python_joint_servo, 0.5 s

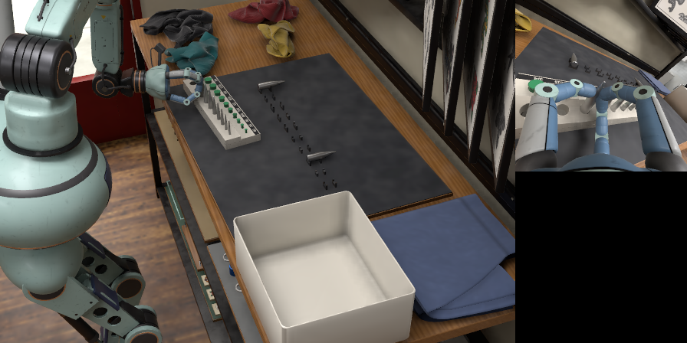R joints -60 69 110 80 -93 92, 381 265 85, 94 -34 -8, -34 -94 0, 4, tips 0 -17 133, 5 3 132, -5 4 132. Torso joints 282. Base. Camera -42 -1422 1151, 25 74 -62, 94 -34 -3
arm.servo_j([-1.042, 1.209, 1.922, 1.389, -1.616, 1.609])
arm.gripper.move(0.004)
arm.move_thumb(0.000, -0.017, 0.133)
arm.move_index(0.005, 0.003, 0.132)
arm.move_middle(-0.005, 0.004, 0.132)
torso.move(0.282)
base.move(0.000, 0.000, 0.000)

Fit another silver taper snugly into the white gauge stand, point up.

arm.servo_j([-1.042, 1.215, 1.919, 1.388, -1.615, 1.610])
arm.gripper.move(0.000)
arm.move_thumb(0.000, -0.017, 0.132)
arm.move_index(0.004, 0.003, 0.132)
arm.move_middle(-0.005, 0.004, 0.131)
